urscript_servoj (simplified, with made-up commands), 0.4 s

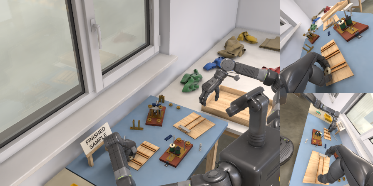R joints 125 66 -100 99 128 -75 -42, 448 -266 190, 0 0 -100, 26 96 0, 69, tips 15 5 125, 24 88 125, 6 89 125, -10 40 66, -22 39 59. L joints 69 45 -50 80 95 -78 -46, 561 230 22, 1 -2 -100, -31 95 -3, 20, tips 15 -28 124, 24 -62 125, 6 -63 125, -10 -40 61, -21 -40 55. Torso joints 217. Base. Camera -361 931 1167, 64 -54 -54, -67 -75 -4
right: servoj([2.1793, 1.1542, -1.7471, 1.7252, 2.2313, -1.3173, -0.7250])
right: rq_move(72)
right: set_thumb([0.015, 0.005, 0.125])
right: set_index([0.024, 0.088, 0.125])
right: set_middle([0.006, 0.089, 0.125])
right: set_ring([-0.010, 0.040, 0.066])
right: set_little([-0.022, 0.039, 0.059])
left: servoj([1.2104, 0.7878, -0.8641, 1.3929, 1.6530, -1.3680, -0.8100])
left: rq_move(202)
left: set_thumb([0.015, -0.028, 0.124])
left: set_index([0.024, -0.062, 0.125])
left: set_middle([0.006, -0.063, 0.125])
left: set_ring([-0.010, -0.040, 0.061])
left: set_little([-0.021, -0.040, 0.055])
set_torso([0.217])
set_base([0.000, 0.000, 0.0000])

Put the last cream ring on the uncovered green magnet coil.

right: rq_move(71)
right: set_index([0.023, 0.089, 0.125])
right: set_middle([0.006, 0.088, 0.125])
right: set_little([-0.021, 0.039, 0.059])
left: servoj([1.2414, 0.7875, -0.8557, 1.4011, 1.6589, -1.3986, -0.7842])
left: rq_move(242)
left: set_thumb([0.016, -0.038, 0.122])
left: set_index([0.023, -0.058, 0.124])
left: set_middle([0.006, -0.058, 0.123])
left: set_ring([-0.010, -0.041, 0.057])
left: set_little([-0.021, -0.041, 0.052])
